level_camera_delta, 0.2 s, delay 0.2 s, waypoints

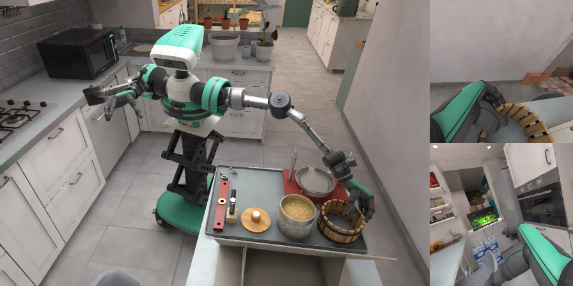R -349 512 880, 34 44 -84, -81 -32 -49, 96, tips 15 -12 123, 21 106 124, 4 106 125, -13 107 122, -28 104 102. L 510 754 582, -20 64 -75, -98 -14 14, 21, tips 15 -29 124, 21 -66 125, 4 -64 125, -13 -65 122, -27 -66 109. Base. Camera 826, 0 59 81, 100 0 0

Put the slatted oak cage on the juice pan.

R500500499t500500500 L500499500500499501492t500496500i500504500m500505500r500505500l500505500 B500500500
